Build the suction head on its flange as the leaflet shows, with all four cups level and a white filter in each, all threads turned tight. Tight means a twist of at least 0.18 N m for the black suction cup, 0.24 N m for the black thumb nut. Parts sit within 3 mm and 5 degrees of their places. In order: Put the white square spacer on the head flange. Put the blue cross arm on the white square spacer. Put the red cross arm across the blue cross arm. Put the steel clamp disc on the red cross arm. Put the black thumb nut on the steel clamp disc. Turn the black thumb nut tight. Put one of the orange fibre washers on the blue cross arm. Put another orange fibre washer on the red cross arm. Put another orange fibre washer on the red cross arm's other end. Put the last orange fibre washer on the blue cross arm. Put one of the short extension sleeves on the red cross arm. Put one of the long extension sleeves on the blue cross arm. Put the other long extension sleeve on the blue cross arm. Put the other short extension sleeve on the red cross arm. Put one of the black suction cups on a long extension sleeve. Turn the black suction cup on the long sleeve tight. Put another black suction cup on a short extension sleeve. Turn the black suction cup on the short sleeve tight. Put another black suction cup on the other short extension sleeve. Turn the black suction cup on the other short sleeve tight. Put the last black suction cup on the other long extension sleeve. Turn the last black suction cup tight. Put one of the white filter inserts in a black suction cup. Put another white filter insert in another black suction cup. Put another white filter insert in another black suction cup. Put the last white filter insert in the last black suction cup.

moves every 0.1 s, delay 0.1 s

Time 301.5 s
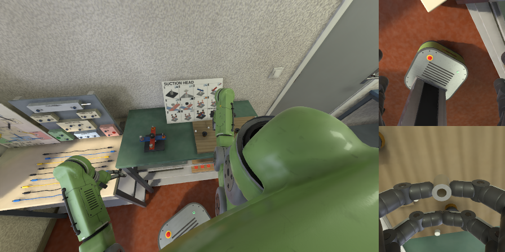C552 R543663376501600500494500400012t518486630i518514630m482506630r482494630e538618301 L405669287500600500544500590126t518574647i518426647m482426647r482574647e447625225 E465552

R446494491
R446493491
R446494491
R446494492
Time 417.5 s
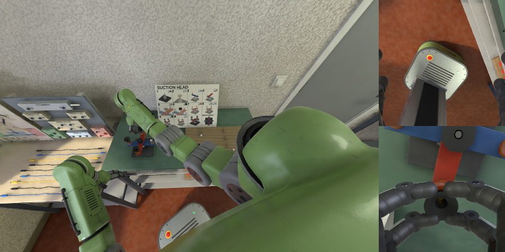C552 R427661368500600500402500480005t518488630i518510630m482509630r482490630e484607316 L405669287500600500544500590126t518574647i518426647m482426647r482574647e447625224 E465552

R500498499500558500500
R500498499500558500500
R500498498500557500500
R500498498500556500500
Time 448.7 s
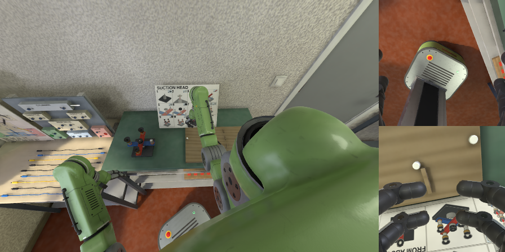C552 R515662377499600501401499512029t518478630i518522630m482523631r482478630e529625305 L405669287500600500544500590126t518574647i518426647m482426647r482574647e447627225 E465552

R549504476499482499500
R548504474500482499500
R548505473500482499500
R548505474499482499500
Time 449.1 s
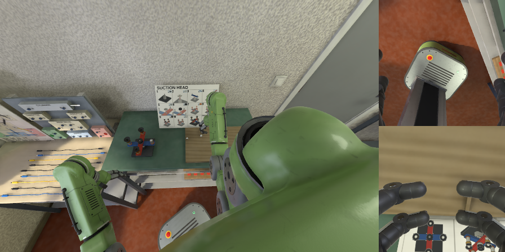C552 R536664368499600501401499486029t518478630i518522630m482523631r482478630e536626294 L405669287500600500544500590126t518574647i518426647m482426647r482574647e447627225 E465552

R549504476499482499500
R548504473500482499500
R547505470500482499500
R547506469500483499500
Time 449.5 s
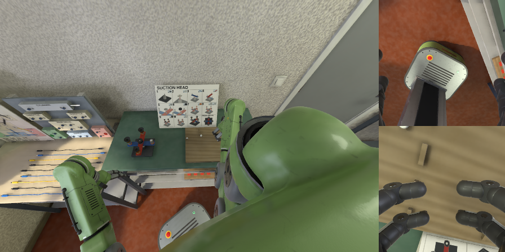C552 R556666358499600501408499461029t518478630i518522630m482523631r482478630e539625286 L405669287500600500544500590126t518574647i518426647m482426647r482574647e446627225 E465552

R548506470499483499500
R547507472499482499500
R544509474500483499500
R534509480500487499500
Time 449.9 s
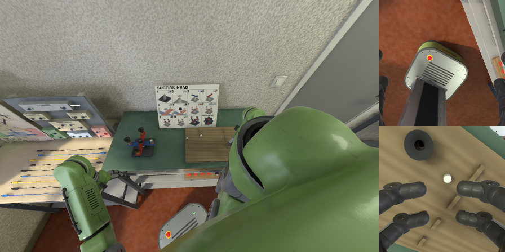C552 R575668346499600500421499439029t518478630i518522630m482523631r482478630e541624280 L405669287500600500544500590126t518574647i518426647m482426647r482574647e446627225 E465552

R523509486500491499500
R512505493
R504502497
hold
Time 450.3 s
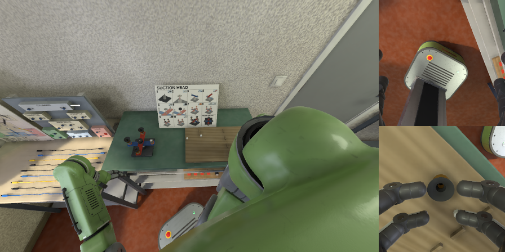C552 R585672340499600500430500429029t518478630i518522630m482523631r482478630e542624279 L405669287500600500544500590126t518574647i518426647m482426647r482574647e446627225 E465552

hold
hold
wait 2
R500500498
hold
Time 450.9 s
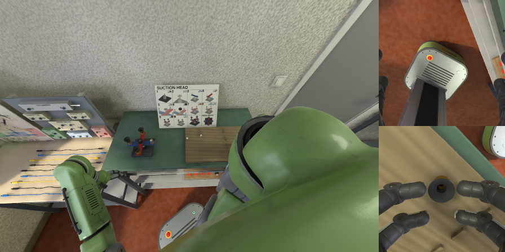C552 R586672340500600500430500429029t518478630i518522630m482523631r482478630e542625279 L405669287500600500544500590126t518574647i518426647m482426647r482574647e446627225 E465552

hold
hold
R500506499
R500513500
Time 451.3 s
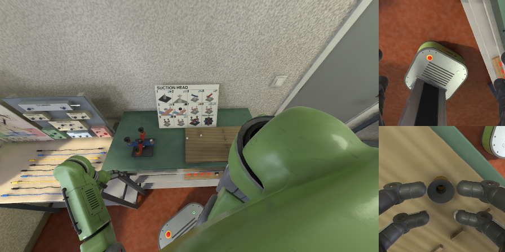C552 R586672340500600500430500429029t518478630i518522630m482523631r482478630e541625279 L405669287500600500544500590126t518574647i518426647m482426647r482574647e446627225 E465552

R500515500
R500512499
R500508499
R500505499
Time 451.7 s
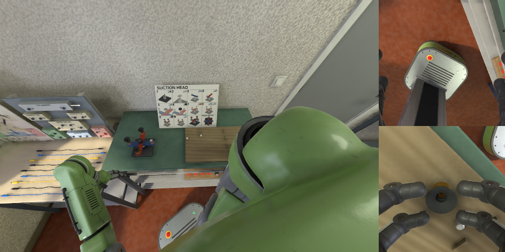C552 R585678340499600500430500429029t518478630i518522630m482523631r482478630e541627278 L405669287500600500544500590126t518574647i518426647m482426647r482574647e446627225 E465552

R500502499
hold
hold
R500500499t500503500i500498500m500497500r500503500
Rt500505500i500495500m500495500r500505500
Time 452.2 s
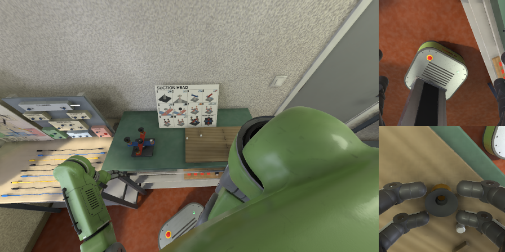C552 R585679340500600500430500429029t518478630i518522630m482523631r482478630e541628278 L405669287500600500544500590126t518574647i518426647m482426647r482574647e446627225 E465552

Rm500495500
Rt500503500i500495500m500495500r500505500
Rt500502500i500495500m500495500r500505500
Rt500502500i500495500m500495500r500505500
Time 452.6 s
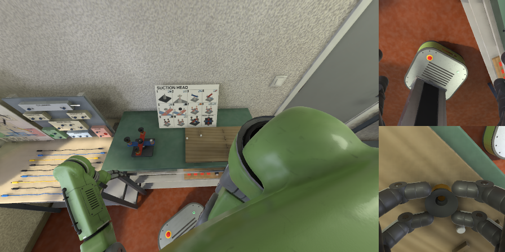C552 R585679340500600500430500429018t518483630i518517630m482517631r482483630e541628278 L405669287500600500544500590126t518574647i518426647m482426647r482574647e446627225 E465552

Rt500503500i500498500m500495500r500505500
Rt500501501i500501500m500499500r500499500
Rt500500499i500497498m500497498r500503498
Rt500502498i500493496m500494496r500507496
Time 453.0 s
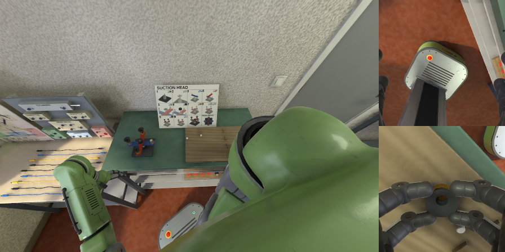C552 R586679340500600500430500429016t518484631i518516631m482514632r482485631e541628278 L405669287500600500544500590126t518574647i518426647m482426647r482574647e446627225 E465552

Rt500503497i500492496m500493496r500508496
Rt500503498i500494498
Rm500495498r500506497
hold
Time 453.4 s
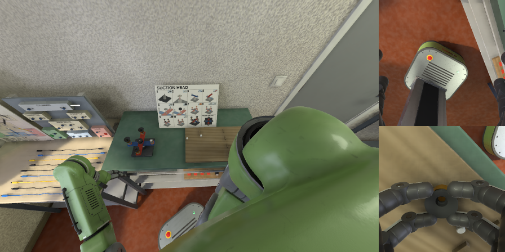C552 R585679340500600500430500429013t518485629i518513629m482512630r482487630e541628278 L405669287500600500544500590126t518574647i518426647m482426647r482574647e446627225 E465552

hold
R498492500500499500500
R494484502500496500500
R482480507500490500500
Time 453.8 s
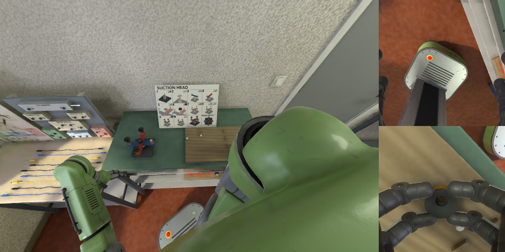C552 R585677340500600500431500428013t518485629i518513630m482513630r482487630e541628278 L405669287500600500544500590126t518574647i518426647m482426647r482574647e446627225 E465552

R468480514500483500500
R458482519500478500500
R453485522500476500500
R451489525500475501500
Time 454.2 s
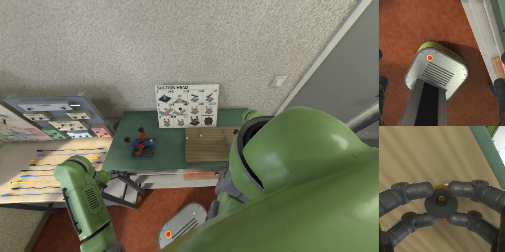C552 R571670347500600500451500413013t518485629i518513630m482513630r482487630e540624278 L405669287500600500544500590126t518574647i518426647m482426647r482574647e446627225 E465552

R452491527500474501500
R451492524500474501500
R449492521501474501500
R449493519501474501500
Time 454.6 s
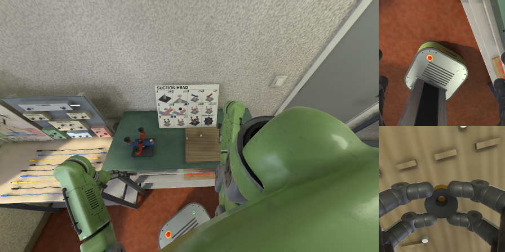C552 R551666357500600499486499401013t518485629i518513630m482513630r482487630e538621283 L405669287500600500544500590126t518574647i518426647m482426647r482574647e446627225 E465552

R449493520501474501500
R448493519500474501500
R448493517500474501500
R448493515501474501500
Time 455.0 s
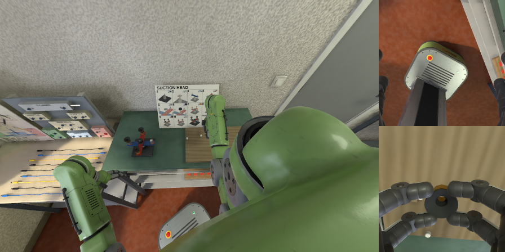C552 R529664365501600499523499403013t518485629i518513630m482513630r482487630e535619290 L405669287500600500544500590126t518574647i518426647m482426647r482574647e447627225 E465552

R447493512501473501500
R446492508501473501500
R445491504501474501500
R445492500501474501500
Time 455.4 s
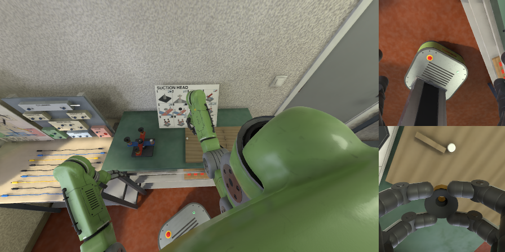C552 R507661370501600500558499418013t518485629i518513630m482513630r482487630e529616297 L405669287500600500544500590126t518574647i518426647m482426647r482574647e447627225 E465552

R445492496500474501500
R446492491500474501500
R447492487500474501500
R448492483500474501500
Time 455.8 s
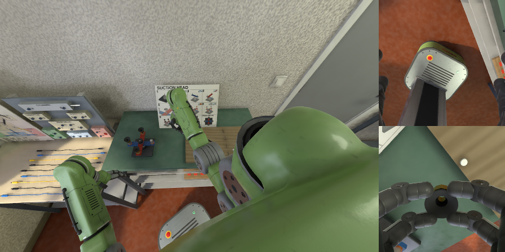C552 R484658367501600500584499445013t518485629i518513630m482513630r482487630e520612301 L405669287500600500544500590126t518574647i518426647m482426647r482574647e447627225 E465552

R449492480500475501500
R449492478501474501500
R450494478501474501500
R451496478500475501500
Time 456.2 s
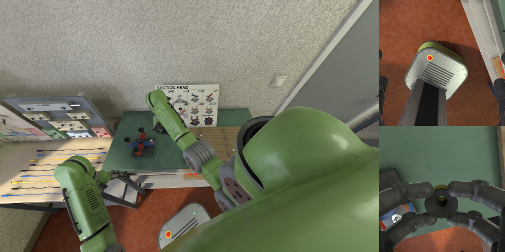C552 R463655360501600500598499480013t518485629i518513630m482513630r482487630e512609301 L405669287500600500544500590126t518574647i518426647m482426647r482574647e447627225 E465552

R454499480499476501500
R465503485500482501500
R478506490500488501500
R490505494
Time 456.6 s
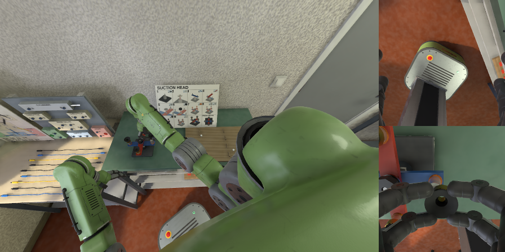C552 R446656352501600500600499509013t518485629i518513630m482513630r482487630e503606301 L405669287500600500544500590126t518574647i518426647m482426647r482574647e447627225 E465552

hold
hold
R502499500
hold
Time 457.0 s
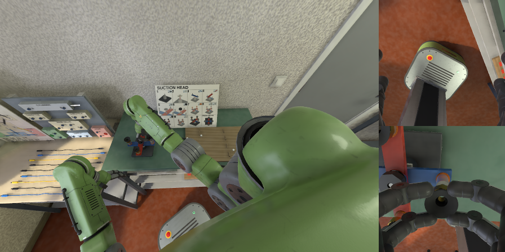C552 R444657351500600500599500512013t518485629i518513630m482513630r482487630e501607301 L405669287500600500544500590126t518574647i518426647m482426647r482574647e447627225 E465552

hold
R501499500
Rm500496499
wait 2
R501502500
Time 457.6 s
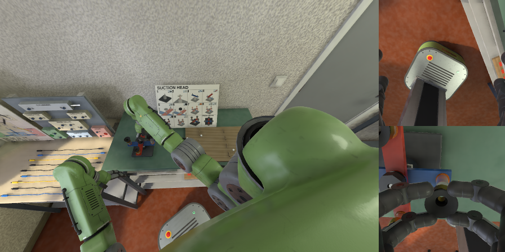C552 R444657352500600500599500512013t518485629i518513630m482513630r482487630e501607301 L405669287500600500544500590126t518574647i518426647m482426647r482574647e447627225 E465552

R501505500
R501506499
R501505499
R501504499
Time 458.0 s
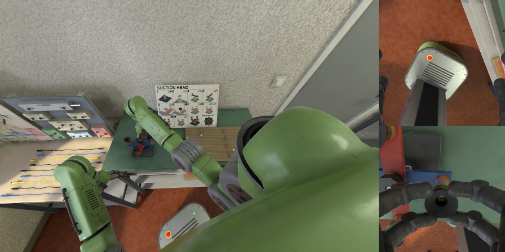C552 R444659352500600500599500512013t518485629i518513630m482513630r482487630e501608301 L405669287500600500544500590126t518574647i518426647m482426647r482574647e447627225 E465552

R501503500
hold
R501500499
hold
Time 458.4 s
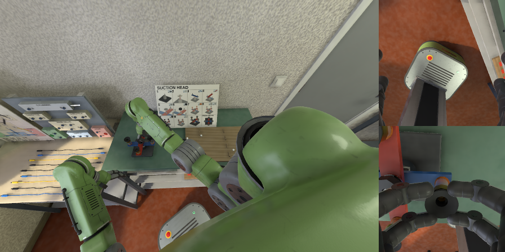C552 R444660352500600500599500512013t518485629i518513630m482513631r482487630e501609301 L405669287500600500544500590126t518574647i518426647m482426647r482574647e447627225 E465552

hold
R501499500500511500500t500503498i500492496m500493496r500508496
R501499500500524500500t500504498
R500499500500539500500e499503501
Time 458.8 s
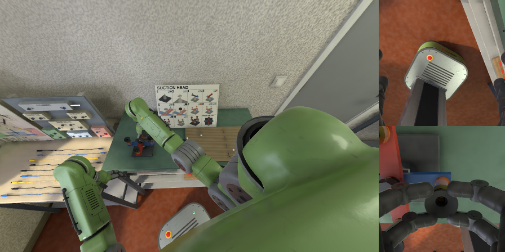C552 R445660352500600500600500502012t518485629i518513630m482512630r482487630e501609301 L405669287500600500544500590126t518574647i518426647m482426647r482574647e447627225 E465552

R500499500500550500500
R500499500500557500500
R500499500500558500500
R500499500500558500500
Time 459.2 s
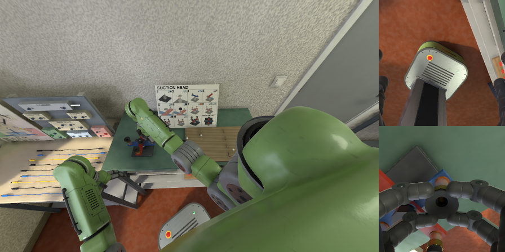C552 R444660352500600500577500436011t518485629i518513629m482512630r482488629e501612301 L405669287500600500544500590126t518574647i518426647m482426647r482574647e447627225 E465552

R500499500500558500500
R501499500500558500500t500503499
R501499499500558500500
R501499499500558500500
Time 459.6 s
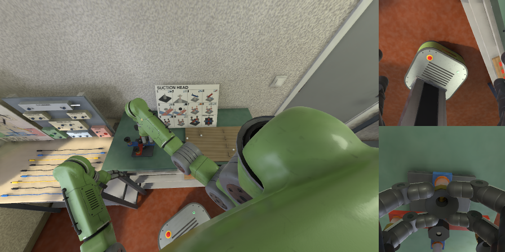C552 R444661352500600500504500400011t518485629i518513629m482512630r482488629e500616302 L405669287500600500544500590126t518574647i518426647m482426647r482574647e447627225 E465552

R501499499500557500500
R501499499500558500500
R501499499500557501500
R501499499500558501500
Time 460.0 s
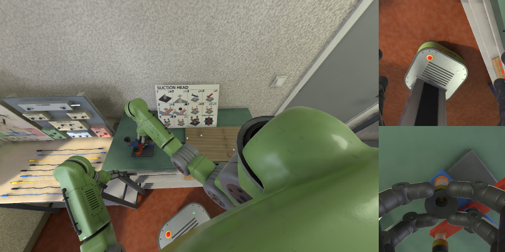C552 R444661352500600500429501429011t518485629i518512629m482512630r482488629e500619302 L405669287500600500544500590126t518574647i518426647m482426647r482574647e447627225 E465552

R501499499499558500500
R501499499499558500500
R501499499500557500500
R501498499501558500500
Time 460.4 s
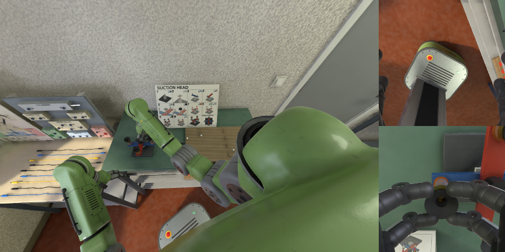C552 R444661352500600500400500505011t518485629i518512629m482512630r482488629e499623303 L405669287500600500544500590126t518574647i518426647m482426647r482574647e447627225 E465552

R501498499500558500500
R500499499500557501500
R500499499500557501500
R501498499500555500500
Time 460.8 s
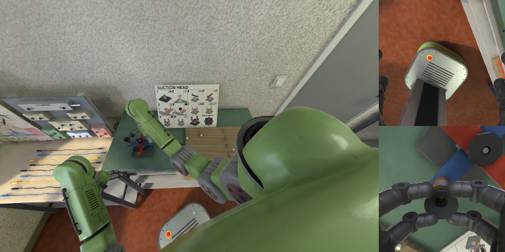C552 R444661352500600500436500577011t518485629i518512629m482512630r482488629e498626304 L405669287500600500544500590126t518574647i518426647m482426647r482574647e447627225 E465552

R500498499500549500500
R500499499500531500500
hold
Ri500494497
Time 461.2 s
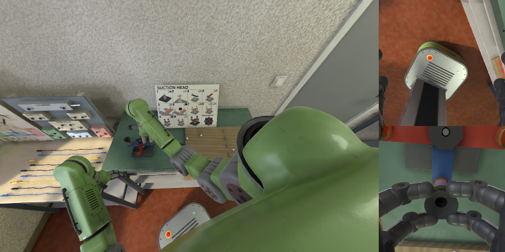C552 R444661352500600500487500599011t518485629i518512629m482512630r482488629e498626304 L405669287500600500544500590126t518574647i518426647m482426647r482574647e447627225 E465552

Rr500507497
Ri500495498m500495498r500505498
Rt500501499i500498499m500498499r500502499
R500498499501498500500t500499500i500501500m500501500r500499500
R500499499500497500500t500499500i500501500m500501500r500499500
R500499499500496499500t500498500i500502500m500502500r500499500
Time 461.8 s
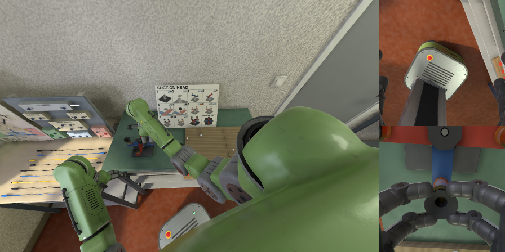C552 R444661352499600500487500599013t518484629i518513630m482513630r482487630e498626304 L405669287500600500544500590126t518574647i518426647m482426647r482574647e447627225 E465552

R500499499500494499500t500497500i500502500m500502500r500498500
R500499498500489500500t500494500i500506500m500507500r500494500
R501499499500473500500t500496501i500507500m500508500r500493500
R501499499500455500500t500498501m500507500r500494500
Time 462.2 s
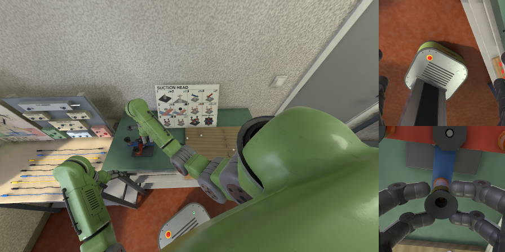C552 R444661352500600500478500597019t518481630i518516630m482516631r482483630e498626304 L405669287500600500544500590126t518574647i518426647m482426647r482574647e447627225 E465552

R501499499500446500500i500502501m500502500r500498500
R501499499500445500500
R501499500501445500500
R501499499500445500500
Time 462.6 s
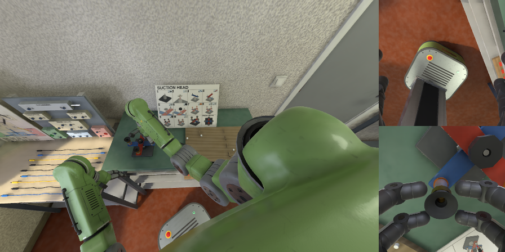C552 R444660352500600500420500560026t518478630i518521631m482522631r482478630e498623303 L405669287500600500544500590126t518574647i518426647m482426647r482574647e447627225 E465552

R501499499500444500500
R501499499500444500500
R501499500500444500500
R501499500500445500500
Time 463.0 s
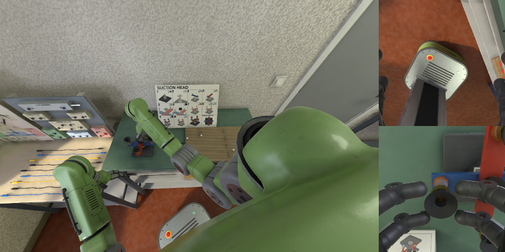C552 R444660352500600500401500484026t518479631i518521631m482521631r482479630e499621303 L405669287500600500544500590126t518574647i518426647m482426647r482574647e447627225 E465552

R501499499500445500500
R501499499500445500500
R501499499501445500500
R501499499501444500500
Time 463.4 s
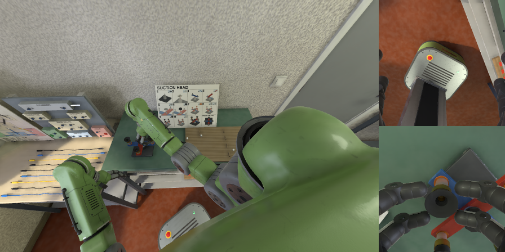C552 R444660352500600500442500418026t518479631i518521631m482521631r482479630e500617302 L405669287500600500544500590126t518574647i518426647m482426647r482574647e447627225 E465552

R501499499500444500500
R501499500500445500500
R501499500500445500500
R501499499500444500500
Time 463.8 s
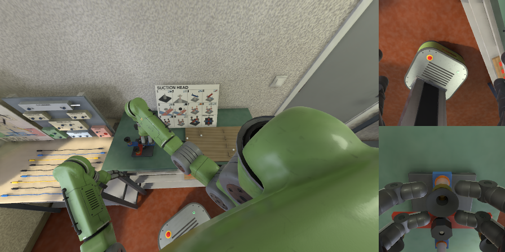C552 R444660352500600500518500402026t518479631i518521631m482521631r482479630e500614302 L405669287500600500544500590126t518574647i518426647m482426647r482574647e447627225 E465552

R501499499500444500500
R501499499500444500500
R501499499500445500500
R501499499500445500500
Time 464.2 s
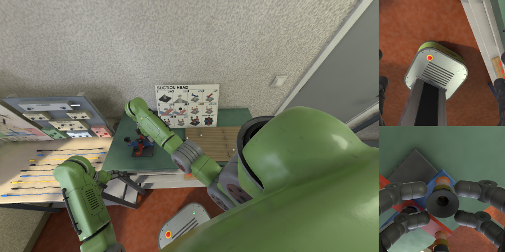C552 R444660352500600500583500445026t518479631i518521631m482521631r482479630e501610301 L405669287500600500544500590126t518574647i518426647m482426647r482574647e447627225 E465552

R501499499500444500500
R501499500500444501500
R501499499500445501500
R501499499501445500500
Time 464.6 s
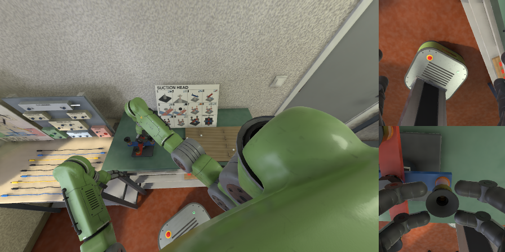C552 R444660352500600500598500522026t518479631i518521631m482521631r482479630e501607301 L405669287500600500544500590126t518574647i518426647m482426647r482574647e447627225 E465552

R501499499501444500500
R501499499500448500500
R501499500500467500500
R500499500500487500500
